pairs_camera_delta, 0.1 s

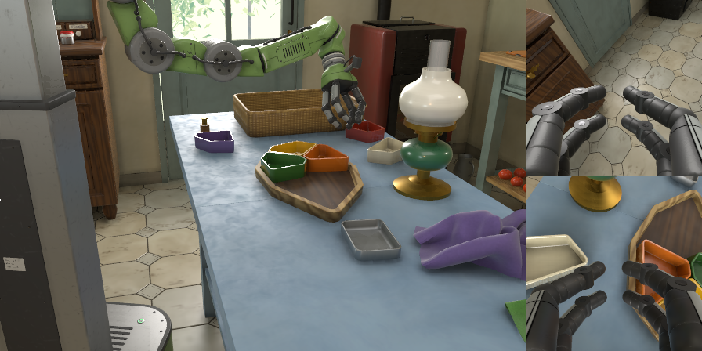R 213 -137 1235, 18 95 -27, -84 0 -54, 17, tips 18 -17 147, 18 16 146, -18 17 146, -18 -17 147. L -795 -465 1786, 36 31 88, 76 46 -47, 17, tips 18 16 147, 18 -17 147, -18 -17 147, -18 16 147. Base. Camera 444, -1 -93 -38

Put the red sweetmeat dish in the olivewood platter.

R: position x=+21 y=-18 z=+50 rotation rx=+7.9 ry=-5.1 rz=-0.6 grip=+1 thumb thumb_x=+0 thumb_y=+1 thumb_z=+0 index index_x=+0 index_y=+0 index_z=+0 middle middle_x=+0 middle_y=+0 middle_z=+0 ring ring_x=+0 ring_y=+0 ring_z=+0 | L: position x=+0 y=+0 z=+0 rotation rx=+0.0 ry=+0.0 rz=-0.1 grip=-1 thumb thumb_x=+0 thumb_y=+0 thumb_z=+0 index index_x=+0 index_y=+0 index_z=+0 middle middle_x=+0 middle_y=+0 middle_z=+0 ring ring_x=+0 ring_y=+0 ring_z=+0 | base forward=+0 left=+0 turn_left=+0.0
